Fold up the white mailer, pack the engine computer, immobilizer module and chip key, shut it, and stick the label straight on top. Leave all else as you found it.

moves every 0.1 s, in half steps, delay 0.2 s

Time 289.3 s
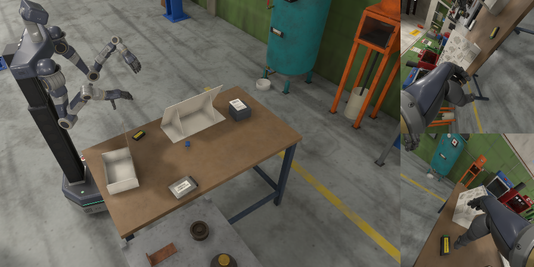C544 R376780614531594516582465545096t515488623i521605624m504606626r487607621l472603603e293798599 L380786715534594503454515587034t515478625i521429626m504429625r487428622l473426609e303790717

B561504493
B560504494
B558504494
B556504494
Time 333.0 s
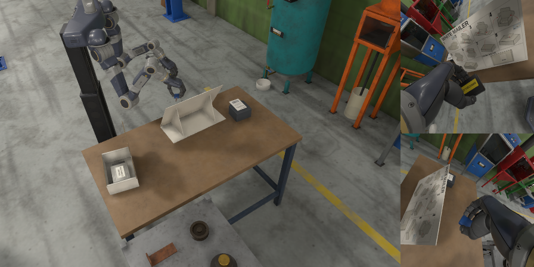C544 R458752592500600500599500517025t515526624i521567626m504565624r487562622l472563610e387761593 L437785686500600500416500554044t515485624i521426625m504426625r487426622l473430609e351770722

B498500500
B492500500
B484499500
B475498499
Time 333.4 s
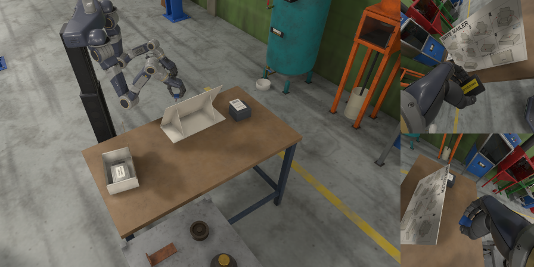C544 R457753592500600500599500517025t515526624i521567626m504565624r487562622l472563610e385761593 L436786686500600500416500554044t515485624i521426625m504426625r487426622l473430609e349771722

B466498499
B458498499
B452497499
B446497498
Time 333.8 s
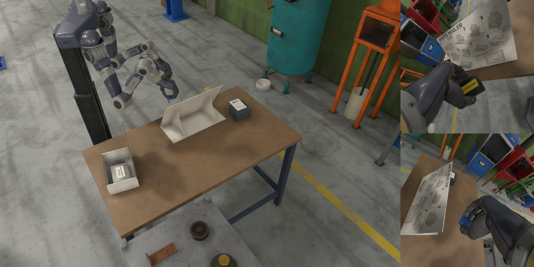C544 R443752589500600500599500517025t515526624i521567626m504565624r487562622l472563610e371761590 L422785683500600500416500555044t515485624i521426625m504426625r487426622l473430609e335771720

B441497498
R498498502t499521494m501498500 B436497498
B433496498
B431496498
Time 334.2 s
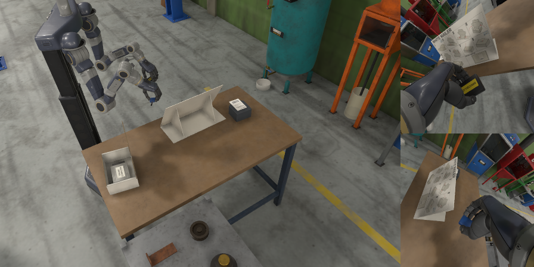C544 R417752584500600500599500516025t515526624i521567626m504565625r487562622l472563610e346761586 L397785678500600500417500555044t515485624i521426625m504426625r487426622l473430609e311771715

B431496498
B431496498
B432496498
B435496498
